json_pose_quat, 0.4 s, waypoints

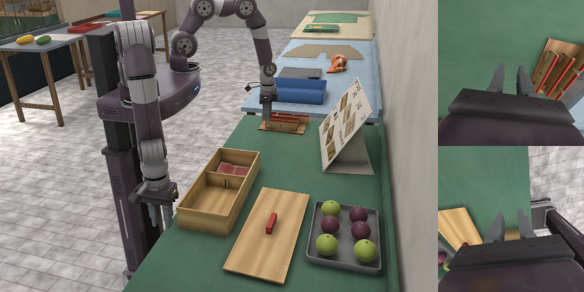R 268 -493 138, 1 -1 -100, -100 -1 -1, 30. L 371 344 121, 0 -1 -100, 1 100 -1, 28. Base. Camera 729 -1245 809, -31 83 -46, 94 33 -4
{"right": {"position": [0.268, -0.493, 0.138], "rotation": [0.001, -0.711, 0.703, -0.005], "gripper": 0.030}, "left": {"position": [0.371, 0.344, 0.121], "rotation": [0.000, -0.007, -1.000, 0.005], "gripper": 0.028}, "base": [0.000, 0.000, 0.000]}

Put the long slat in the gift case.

{"right": {"rotation": [0.000, -0.711, 0.703, -0.006]}, "left": {"position": [0.390, 0.493, 0.119], "rotation": [0.001, -0.009, -1.000, 0.002]}}
